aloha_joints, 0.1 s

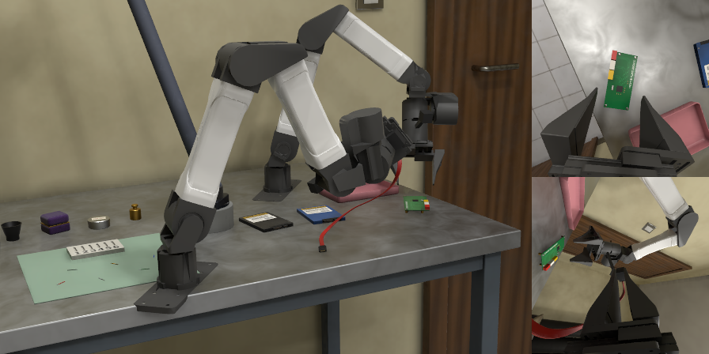R joints 35 23 133 -76 33 62, 309 70 153, -3 99 10, -60 -10 80, 13. L joints -11 15 113 54 62 86, 386 241 51, 6 -47 -88, -99 -13 1, 72. Camera 544 -1372 457, -28 93 -24, 96 28 -4
[-0.192, 0.270, 1.973, 0.936, 1.074, 1.506, 0.95, 0.603, 0.399, 2.322, -1.330, 0.583, 1.077, 0.17]

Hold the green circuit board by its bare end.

[-0.192, 0.274, 1.973, 0.936, 1.074, 1.506, 0.95, 0.603, 0.397, 2.320, -1.327, 0.583, 1.077, 0.04]
